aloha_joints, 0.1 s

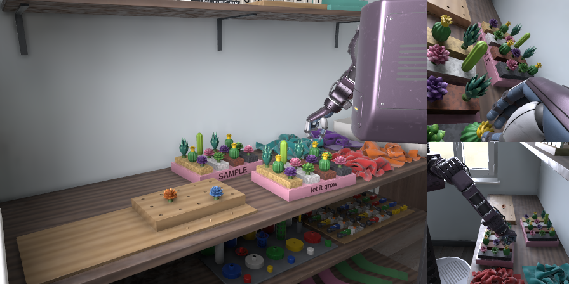R joints 46 112 -108 80 13 35 69, 178 -599 909, 0 0 -100, 100 8 0, 12, tips 13 25 104, 20 51 105, 5 49 105, -8 33 55, -18 33 50. Torso joints 713. Base. Camera 198 674 1227, 26 -93 -26, -96 -27 -2
[0.808, 1.954, -1.891, 1.392, 0.220, 0.619, 1.201, 0.15, 0.013, 0.025, 0.104, 0.020, 0.051, 0.105, 0.005, 0.049, 0.105, -0.008, 0.033, 0.055, -0.018, 0.033, 0.050, 0.713, 0.000, 0.000, 0.000]

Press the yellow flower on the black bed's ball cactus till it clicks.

[0.816, 1.948, -1.903, 1.388, 0.226, 0.617, 1.193, 0.07, 0.013, 0.029, 0.104, 0.020, 0.048, 0.105, 0.005, 0.047, 0.105, -0.008, 0.033, 0.056, -0.018, 0.033, 0.050, 0.713, 0.000, 0.000, 0.000]
